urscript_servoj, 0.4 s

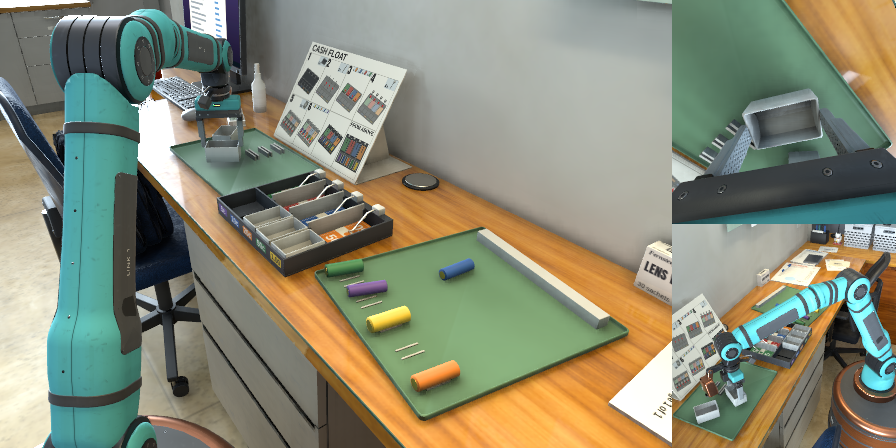R joints -64 24 82 0 74 -7, 423 741 61, 0 0 -100, -95 32 0, 87. Camera 198 -577 561, 34 80 -50, 92 -39 0
servoj([-1.1149, 0.4154, 1.4318, 0.0024, 1.2922, -0.1272])
rq_move(53)

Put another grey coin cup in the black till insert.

servoj([-1.1034, 0.3624, 1.4093, -0.0015, 1.3676, -0.1743])
rq_move(76)
